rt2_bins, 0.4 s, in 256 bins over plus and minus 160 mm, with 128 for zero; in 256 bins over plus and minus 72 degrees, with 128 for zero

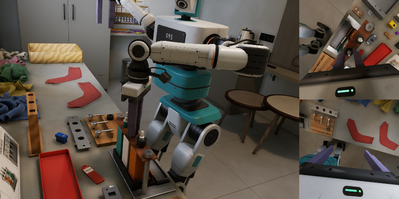R 330 -282 1194, 0 0 -100, 0 -100 0, 128. L 475 296 951, 0 0 -100, 78 63 0, 30. Base. Camera 845 884 1362, -53 -75 -40, -84 54 10

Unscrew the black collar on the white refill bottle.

0 128 128 128 128 128 128 0 128 128 128 127 128 219 255 128 128 128
